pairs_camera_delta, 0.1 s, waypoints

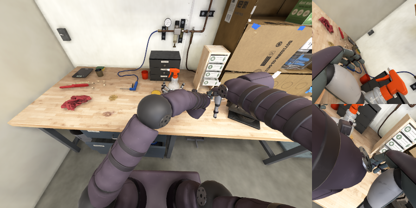R 303 13 576, 0 69 72, 2 -72 69, 114, tips 15 -24 137, 21 109 141, 4 109 141, -13 110 136, -28 111 118. L 124 -139 720, 6 -72 69, 100 4 -4, 114, tips 15 24 137, 21 -109 141, 4 -109 140, -13 -110 136, -28 -111 118. Camera 677, 0 -69 -72

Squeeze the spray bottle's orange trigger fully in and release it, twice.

R: position x=+0 y=+0 z=+0 rotation rx=+0.1 ry=+0.0 rz=+0.0 | L: position x=+0 y=-14 z=+7 rotation rx=+0.0 ry=+0.1 rz=+0.5 grip=-3 thumb thumb_x=+0 thumb_y=-6 thumb_z=+2 index index_x=+0 index_y=+7 index_z=+0 middle middle_x=+0 middle_y=+7 middle_z=+0 ring ring_x=+0 ring_y=+7 ring_z=+0 little little_x=+1 little_y=+5 little_z=+3
